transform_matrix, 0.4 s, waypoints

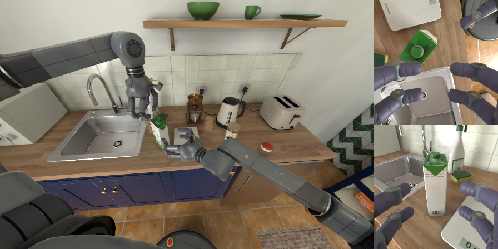R 497 205 153, 48 83 -28, 87 -50 0, 77, tips 22 -48 176, 22 48 175, -22 48 176, -22 -48 176. L 514 331 263, 1 0 -100, -99 -11 -1, 38, tips 22 28 156, 22 -29 156, -22 -28 156, -22 29 155. Camera 129 24 610, 71 22 -67, 29 -96 0
right matrix: 0.142 0.866 0.479 0.497 0.244 -0.500 0.831 0.205 0.959 -0.001 -0.283 0.153; gripper: 0.077; thumb: 0.022 -0.048 0.176; index: 0.022 0.048 0.175; middle: -0.022 0.048 0.176; ring: -0.022 -0.048 0.176
left matrix: 0.109 -0.994 0.012 0.514 -0.994 -0.109 -0.003 0.331 0.004 -0.011 -1.000 0.263; gripper: 0.038; thumb: 0.022 0.028 0.156; index: 0.022 -0.029 0.156; middle: -0.022 -0.028 0.156; ring: -0.022 0.029 0.155

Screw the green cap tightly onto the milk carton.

right matrix: 0.143 0.867 0.478 0.495 0.244 -0.499 0.832 0.200 0.959 -0.002 -0.282 0.158; thumb: 0.022 -0.049 0.176; middle: -0.022 0.049 0.176; ring: -0.022 -0.049 0.176
left matrix: 0.109 -0.994 0.004 0.509 -0.994 -0.109 -0.002 0.331 0.002 -0.004 -1.000 0.268; ring: -0.022 0.029 0.156
